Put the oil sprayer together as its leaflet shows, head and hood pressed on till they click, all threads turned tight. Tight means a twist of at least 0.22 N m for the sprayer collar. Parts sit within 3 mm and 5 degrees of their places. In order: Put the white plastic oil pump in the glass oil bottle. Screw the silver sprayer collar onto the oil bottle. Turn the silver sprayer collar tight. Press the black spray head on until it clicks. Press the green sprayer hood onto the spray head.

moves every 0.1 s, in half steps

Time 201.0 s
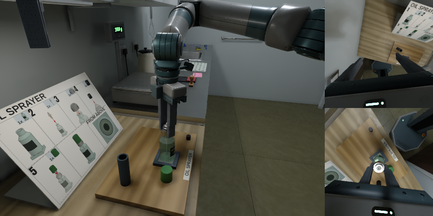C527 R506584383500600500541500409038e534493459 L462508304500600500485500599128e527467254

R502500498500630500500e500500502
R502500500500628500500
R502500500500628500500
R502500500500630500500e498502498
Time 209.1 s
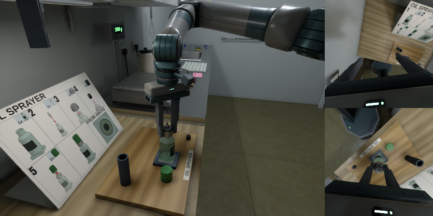C527 R506585383500600500407500464038e534494459 L462508304500600500485500599128e527467254

R502498498500590500500
R502498498500548500500
hold
hold
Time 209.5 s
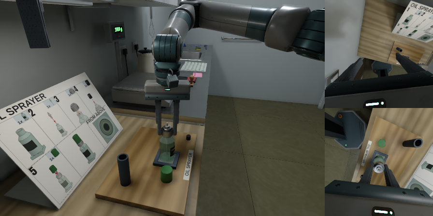C527 R506585383500600500400500503038e534495459 L462508304500600500485500599128e527467254

hold
R502498498500500500510
R502498498500500500509
hold
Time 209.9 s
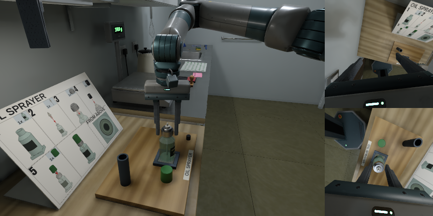C527 R506585383500600500400500503048e534495459 L462508304500600500485500599128e527467254

hold
R504498498500492502500
R504498498500454502500e498496498
R504498498500412502500
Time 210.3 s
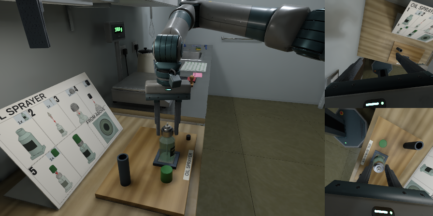C527 R506585383500600500400500496047e534495460 L462508304500600500485500599128e527467254

R502498498500380500500
R502498498500368500500e496498496
R502498498500366500500
R502498498500364502500
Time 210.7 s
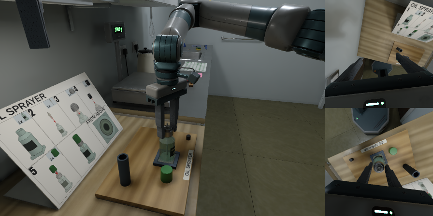C527 R506585383500600500436500423047e534494459 L462508304500600500485500599128e527467254

R502496498500364502500e498500498
R502498498500364500500
R502498498500366500500e496496496
R502498498500366500500
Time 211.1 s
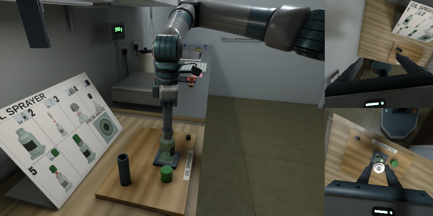C527 R506585383500600500502500400047e534494459 L462508304500600500485500599128e527467254

R502496498500366500500
R502496498500364500500e498498500
R504498498498364500500
R504498498498364500500e500496500
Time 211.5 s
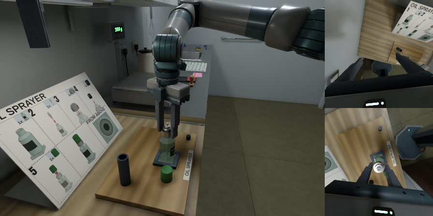C527 R506585383500600500573500432047e534494459 L462508304500600500485500599128e527467254

R502498498498366500500
R502498498500366502500
R502498498500366502500e496500496
R502498498500364502500
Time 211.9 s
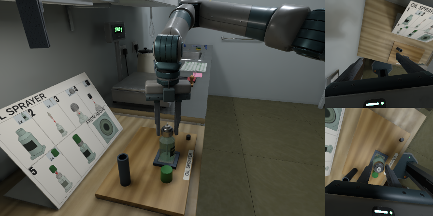C527 R506585383500600500599500515047e534494459 L462508304500600500485500599128e527467254

R502498498500364500500
R502498498500364500500e496498496
R504498498500366500500
R502498498500366500500
